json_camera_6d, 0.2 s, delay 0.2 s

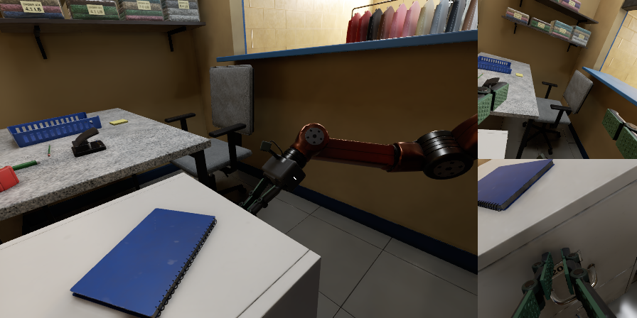R 10 143 581, -68 72 -11, -40 -24 88, 16. L 71 -282 241, -39 -27 88, 90 -30 31, 138. Camera 648, -9 -91 -40
{"right": {"position": [0.010, 0.143, 0.581], "rotation": [-0.611, -0.648, -0.454, -0.402, -0.240, 0.884], "gripper": 0.016}, "left": {"position": [0.071, -0.282, 0.241], "rotation": [-0.177, -0.916, -0.360, 0.904, -0.296, 0.309], "gripper": 0.138}}

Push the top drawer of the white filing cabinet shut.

{"right": {"position": [0.051, 0.105, 0.604], "rotation": [-0.617, -0.647, -0.449, -0.400, -0.233, 0.886], "gripper": 0.063}, "left": {"position": [0.071, -0.282, 0.241], "rotation": [-0.177, -0.916, -0.360, 0.904, -0.296, 0.309], "gripper": 0.138}}
